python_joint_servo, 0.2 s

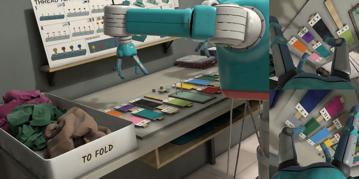R joints 75 81 -69 123 95 -84 -23, 384 -313 146, 0 0 -100, 14 99 0, 62, tips 0 -39 123, 96 0 108, 0 36 123, -96 0 108. L joints 94 39 -82 77 -80 85 -42, 534 132 157, 0 -1 -100, -14 -99 1, 60, tips 0 38 123, 96 0 108, 0 -35 123, -96 0 109. Torso joints 414. Base. Camera -319 1101 456, 63 -73 -27, -77 -62 -13
right.servo_j([1.310, 1.408, -1.207, 2.148, 1.667, -1.470, -0.401])
right.gripper.move(0.062)
right.move_thumb(0.000, -0.039, 0.123)
right.move_index(0.096, 0.000, 0.108)
right.move_middle(0.000, 0.036, 0.123)
right.move_ring(-0.096, 0.000, 0.108)
left.servo_j([1.640, 0.685, -1.425, 1.340, -1.398, 1.479, -0.739])
left.gripper.move(0.060)
left.move_thumb(0.000, 0.038, 0.123)
left.move_index(0.096, 0.000, 0.108)
left.move_middle(0.000, -0.035, 0.123)
left.move_ring(-0.096, 0.000, 0.109)
torso.move(0.414)
base.move(0.000, 0.000, 0.000)

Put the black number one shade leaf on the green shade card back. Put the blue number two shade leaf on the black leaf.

right.servo_j([1.208, 1.529, -1.218, 2.137, 1.635, -1.391, -0.521])
right.gripper.move(0.054)
right.move_thumb(0.000, -0.037, 0.123)
right.move_index(0.095, 0.000, 0.108)
right.move_middle(0.000, 0.035, 0.123)
right.move_ring(-0.095, 0.000, 0.108)
left.servo_j([1.613, 0.526, -1.443, 1.123, -1.432, 1.443, -0.833])
left.gripper.move(0.056)
left.move_thumb(0.000, 0.035, 0.122)
left.move_index(0.096, 0.000, 0.109)
left.move_middle(0.000, -0.031, 0.122)
